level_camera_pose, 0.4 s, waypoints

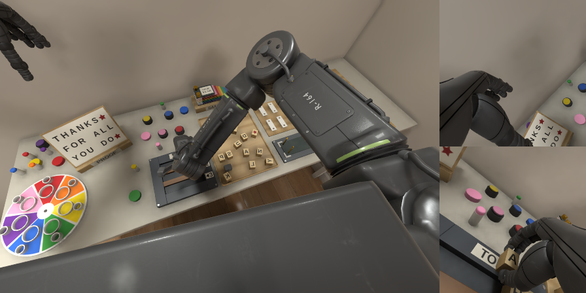R -141 554 283, -14 98 16, -29 -19 94, 22, tips 11 22 104, 20 56 105, 6 57 105, -8 36 47, -18 35 43. L -345 197 297, 0 100 0, 22 0 -98, 81, tips 13 10 103, 18 -89 104, 3 -90 105, -11 -90 102, -24 -88 86. Base. Head -13 61. Camera 591, 0 88 48, 100 0 0
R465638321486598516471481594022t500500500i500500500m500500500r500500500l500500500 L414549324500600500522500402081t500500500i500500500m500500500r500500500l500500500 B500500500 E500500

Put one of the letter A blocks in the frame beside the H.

R465639321486598516471481594026t500497500i500503500m500503500
